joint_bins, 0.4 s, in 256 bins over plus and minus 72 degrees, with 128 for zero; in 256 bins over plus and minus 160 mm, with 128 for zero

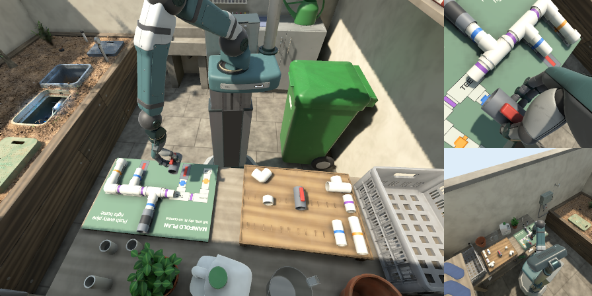R joints 43 45 113 22 54, 396 -266 1022, 8 60 -80, -10 -79 -60, 36, tips 16 22 124, 24 73 125, 7 73 125. Torso joints 877. Base. Camera 877 -56 1732, -61 0 -79, 2 100 -2

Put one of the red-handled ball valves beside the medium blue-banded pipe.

151 136 109 139 105 56 128 128 128 128 128 128 128 128 128 128 128 128 128
